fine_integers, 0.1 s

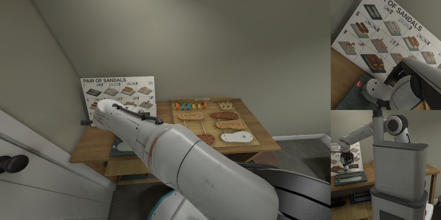R 128 619 870, 1 0 -100, 68 73 0, 28, tips 21 33 176, 22 101 178, 9 64 89, -14 60 80, -31 60 72. Base. Head 43 46. Camera -2 214 1395, 51 47 -72, 68 -73 0
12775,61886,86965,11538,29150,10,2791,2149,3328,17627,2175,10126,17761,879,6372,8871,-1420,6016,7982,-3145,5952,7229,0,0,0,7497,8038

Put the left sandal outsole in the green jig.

12688,61925,86727,11541,29216,66,1281,2318,5708,17027,2467,7731,17162,881,6375,8861,-1481,5984,8035,-3094,5950,7217,1,2,0,7493,8038
